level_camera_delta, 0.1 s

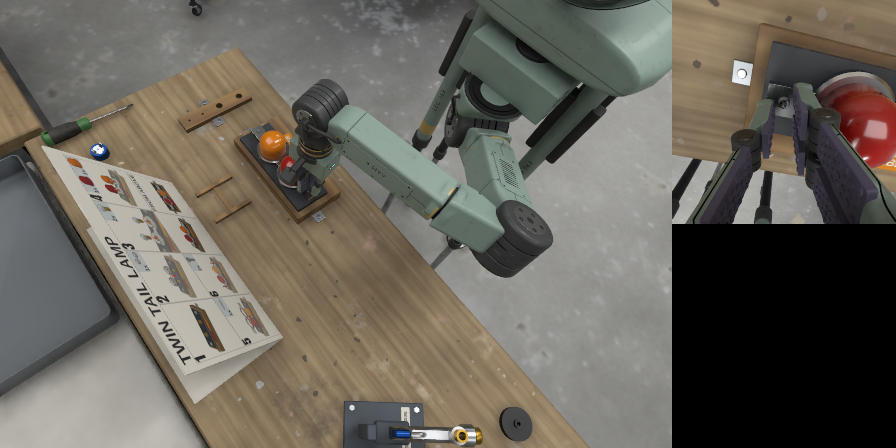R 37 781 449, 0 100 0, -78 0 63, 14. Camera 1714, 10 90 42, 99 -11 0

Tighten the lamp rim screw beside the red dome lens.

R500500501500484500486
